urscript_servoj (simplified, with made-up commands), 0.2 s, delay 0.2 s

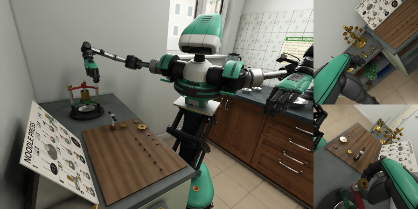R joints 72 87 -42 65 118 -107 -81, 388 -563 259, 0 0 -100, 35 93 0, 22, tips 14 29 124, 24 66 126, 7 66 125, -10 43 56, -22 42 51. L joints 79 123 -48 121 128 -72 -25, 322 411 321, 1 0 -100, -87 50 -1, 96, tips 15 12 123, 21 -106 124, 4 -106 125, -13 -107 122, -28 -104 102. Torso joints 231. Base. Camera 1003 339 539, -77 -51 -39, -57 82 5
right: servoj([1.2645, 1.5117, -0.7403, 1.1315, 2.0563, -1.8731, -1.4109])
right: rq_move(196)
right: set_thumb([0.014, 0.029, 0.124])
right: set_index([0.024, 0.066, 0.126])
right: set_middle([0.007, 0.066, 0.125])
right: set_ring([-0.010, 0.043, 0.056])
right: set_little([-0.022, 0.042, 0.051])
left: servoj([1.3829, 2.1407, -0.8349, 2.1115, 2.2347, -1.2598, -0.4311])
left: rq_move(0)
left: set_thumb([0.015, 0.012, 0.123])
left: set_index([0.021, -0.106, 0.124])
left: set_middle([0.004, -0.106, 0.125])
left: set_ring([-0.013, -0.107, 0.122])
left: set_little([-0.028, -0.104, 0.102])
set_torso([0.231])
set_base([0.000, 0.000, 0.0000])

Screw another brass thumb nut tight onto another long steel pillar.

right: servoj([1.2367, 1.5265, -0.7552, 1.1408, 2.0788, -1.8431, -1.4305])
right: rq_move(236)
right: set_thumb([0.015, 0.042, 0.121])
right: set_index([0.023, 0.060, 0.124])
right: set_middle([0.006, 0.060, 0.123])
set_base([0.000, 0.000, -0.0006])
